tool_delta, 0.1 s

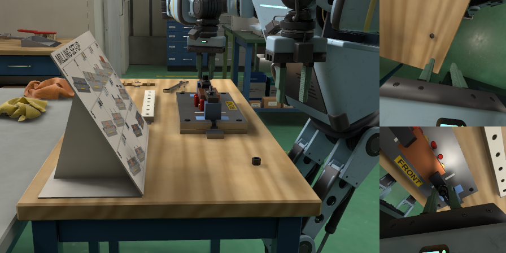R 54 264 1398, 0 100 0, -96 0 27, 25. L 215 212 904, 0 100 0, 98 0 20, 39. Base. Camera 375, 1 30 95, 100 -2 0

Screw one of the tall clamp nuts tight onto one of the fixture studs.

R500500500500500500475
